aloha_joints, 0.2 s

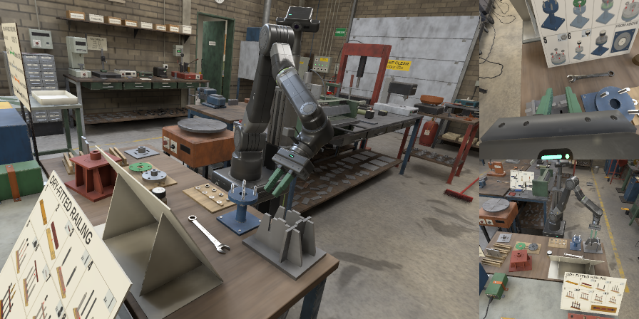R joints -67 28 86 131 -59 95, 350 416 196, 69 -5 -73, -8 -100 0, 25. Torso joints 465. Base. Camera 911 882 548, -63 -69 -35, -76 65 9
[-1.163, 0.491, 1.507, 2.289, -1.038, 1.654, 0.23, 0.465, 0.000, 0.000, 0.000]

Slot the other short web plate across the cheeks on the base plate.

[-1.078, 0.433, 1.566, 2.281, -1.055, 1.669, 0.23, 0.465, 0.000, 0.000, 0.000]
